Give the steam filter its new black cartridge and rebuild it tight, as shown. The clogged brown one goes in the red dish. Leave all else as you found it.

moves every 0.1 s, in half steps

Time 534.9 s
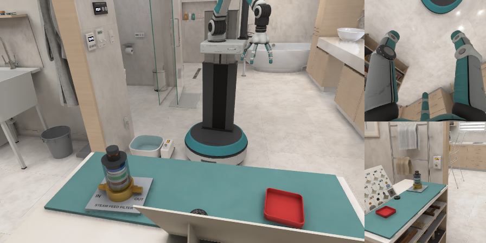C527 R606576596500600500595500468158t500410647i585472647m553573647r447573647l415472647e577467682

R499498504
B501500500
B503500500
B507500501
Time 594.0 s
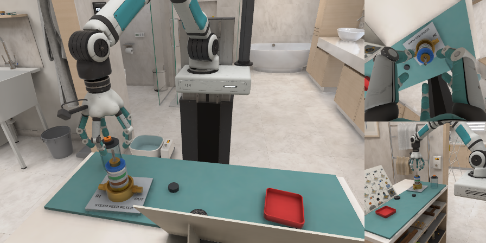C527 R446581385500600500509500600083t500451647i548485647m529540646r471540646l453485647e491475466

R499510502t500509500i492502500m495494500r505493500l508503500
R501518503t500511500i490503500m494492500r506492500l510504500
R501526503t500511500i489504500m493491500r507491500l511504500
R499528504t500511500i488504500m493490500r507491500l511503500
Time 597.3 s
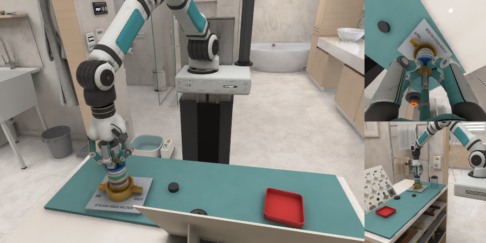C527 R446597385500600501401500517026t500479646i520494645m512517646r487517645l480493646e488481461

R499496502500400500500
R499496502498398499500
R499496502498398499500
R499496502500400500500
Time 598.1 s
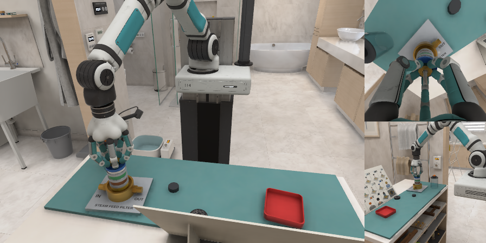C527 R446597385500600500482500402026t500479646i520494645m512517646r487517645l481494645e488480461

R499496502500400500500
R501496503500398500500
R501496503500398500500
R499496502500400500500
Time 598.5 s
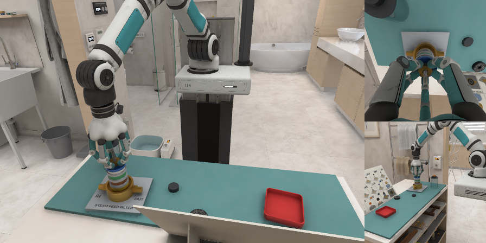C527 R446597385500600500556500417026t500479646i520494645m512517646r487517645l481494645e488480461

R499496502500400500500
R501496503498398499500
R501496503498398499500
R499496502499400502500
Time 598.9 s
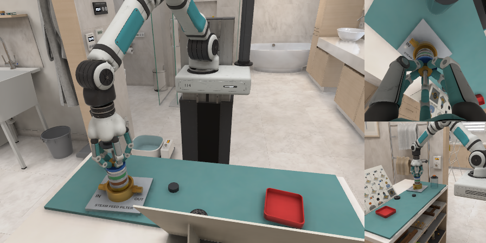C527 R446597385501600500598499481026t500479646i520494645m513517646r487517645l481494645e488480461

R499496502499400502500
R499496502500398500500i482503490m488485489r513486490
R499496502500398500500
R499496502500422500500
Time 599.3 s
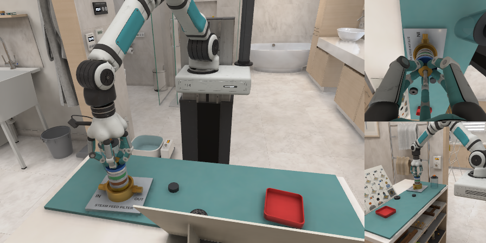C527 R446597385500600500584500554026t500479646i520494645m512517646r488517645l480494645e488480461

R499496502500464500500
Rt500511494i485502493m490487491r511488492l514505492
Rt500509495i488501494m491490493r509491493l511504494
hold
Rt500505498i494501497m495494497r505495497l506502497
Rt500501500i499500500m500499500r500499500l501500500
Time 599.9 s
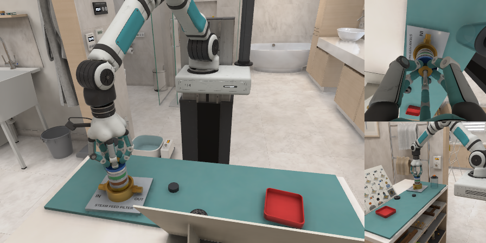C527 R446597385500600500580500561027t500478646i521493646m513517646r487518646l480494646e488481461

R499496502498502499500t500499500i501500500m501500500r499500500l500499500
Rl500500499
R501498503500502500500t500499499i500500499m500500499r500500499l500500499
Ri501499499m500501499r500501499l499500499
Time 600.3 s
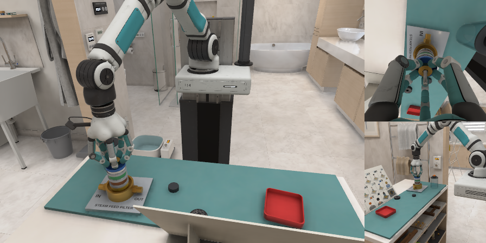C527 R446597385500600500580500559030t500477646i522493646m514519646r486519646l478493646e488480461

R499498502500526500500t500496500i504498500m502503500r498504500l496499500
R499498502500568500500i504498500m502504500r498503500
R501498503500594500500i502499500m502502500
R501500503500602500500t500498500i502500500m501502500r499501500l498499500
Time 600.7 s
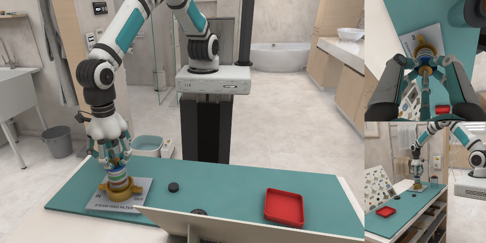C527 R446597385500600500600500510038t500473646i525491645m516522646r484522646l475492646e488480461

R501498503500604500500i501500501r499501501l498499501
R499498502500602500500i502500501r499501501
R499498502500602500500t500499501r499501501
R501498503500604500500
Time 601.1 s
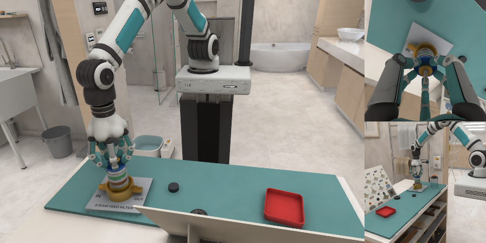C527 R446597385500600500576500435040t500472646i527492646m516523646r483523647l473492647e488480461

R501498503500604500500m501501500
R499498502500602500500l499500500
R499498502500602500500
R499498502500602500500
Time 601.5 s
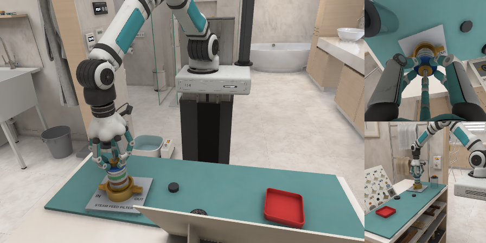C527 R446597385500600500508500400041t500471647i527492646m517523646r483523647l473491647e488480461

R501498503500602500500
R501498503500604500500
R499498502500604500500
R499498502500602500500
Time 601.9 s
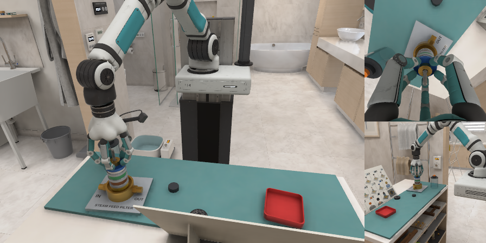C527 R446597385500600500434500425041t500471647i527492646m517523646r483523647l472491647e488480461

R499498502500602500500
R501498503500604500500
R501500503499604502500
R499498502499602502500
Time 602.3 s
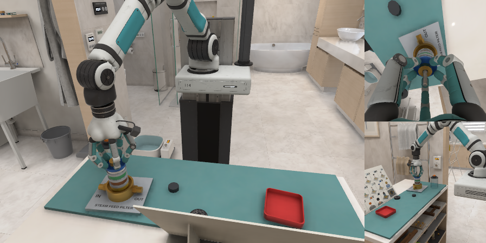C527 R446597385500600501400500495041t500471647i527492646m517523646r483523647l472491647e488480461

R499498502498602499500
R499498502498602499500
R501498503500604500500
R501498503500604500500
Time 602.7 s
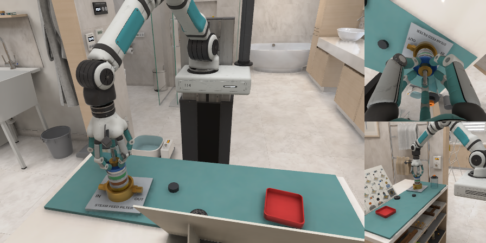C527 R446597385500600500427500568041t500471647i527492646m517523646r483523647l472491647e488480461

R499498502500602500500
R499498502500602500500
R501498503500602500500
R501498503500590500500
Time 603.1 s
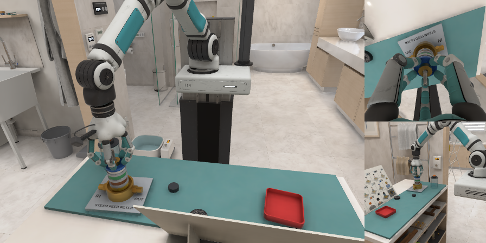C527 R446597385501600500495500600041t500471647i527492646m517523646r483523647l472491647e488480461

R499498502499550502500
R499498502499514502500
R501498503500502500500
hold
Rt500503500i498500501m499499501r502498500l503500500
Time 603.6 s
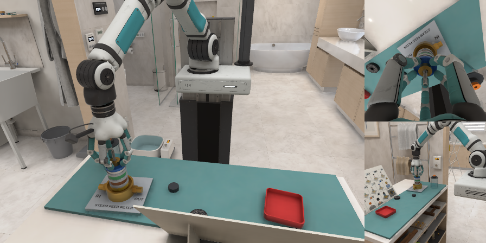C527 R446597385500600500509500600041t500471647i527492646m517523646r483523647l472491647e488480461

R499498502500498500500t500506500i495501501m497496501r503496500l505501500
Ri495501500m495493500r503496500
R499498502500498500500t500506500i494502500m496495500r503495500l505502500
Rt500505500i494502500m496495500r503495500l505502500
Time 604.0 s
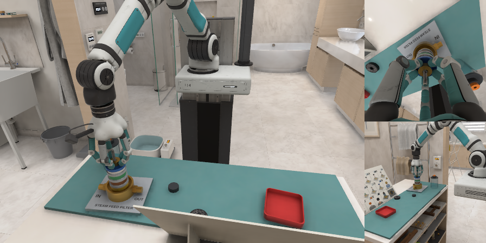C527 R445597385500600500508500600030t500477647i522493647m514519647r486519647l477492647e488480461

R501498503500498500500t500501499i497501499m499499499r502498499l503501499
R501498503500484500500t500506496i492503495m494491495r506492495l509503495
R501500503500446500500t500512493i485505490m490486490r510487490l515505491
R499498502500412500500t500515492i481506488m487482488r512484488l519507489
